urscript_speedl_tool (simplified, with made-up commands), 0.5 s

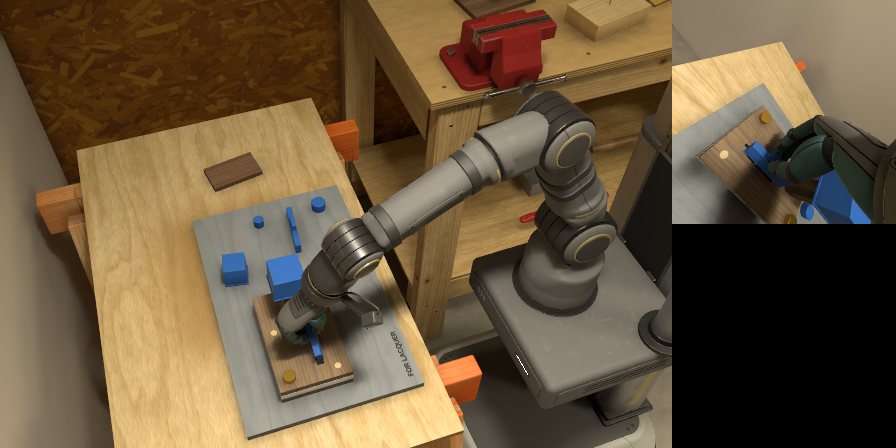R -61 936 575, 15 96 24, -93 22 -28, 4, tips 13 29 104, 20 46 105, 5 46 105. Base. Camera 1776, -2 77 64, 100 2 0

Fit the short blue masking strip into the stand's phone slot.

speedl(in_tool([-0.002, -0.001, 0.000, 0.00, 0.00, 0.00]), a=5)
rq_move(255)
set_thumb([0.000, 0.000, 0.000])
set_index([0.000, 0.000, 0.000])
set_middle([0.000, 0.000, 0.000])
set_base([0.000, 0.000, 0.000])
